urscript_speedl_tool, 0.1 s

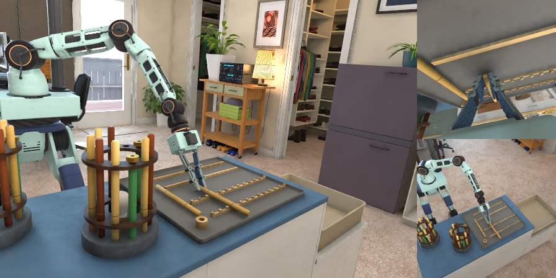R -4 400 928, 39 82 -42, 73 0 68, 15. Base. Camera 1131, 2 25 97, 100 -7 0

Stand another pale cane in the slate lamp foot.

speedl(in_tool([-0.028, 0.000, -0.040, 0.00, 0.00, 0.00]), a=5)
rq_move(255)
set_base([0.000, 0.000, 0.00])
